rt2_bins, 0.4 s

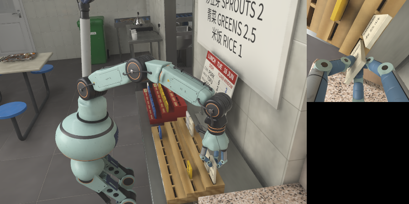R 450 -488 149, 0 0 -100, 100 1 0, 2, tips 0 -13 146, 4 5 146, -6 5 144. Base. Camera 170 -1198 815, 8 88 -46, 99 -12 -6

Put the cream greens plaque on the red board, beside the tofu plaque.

0 128 137 198 128 128 128 205 128 128 128 128 128 128 128 128 128 128 128 128
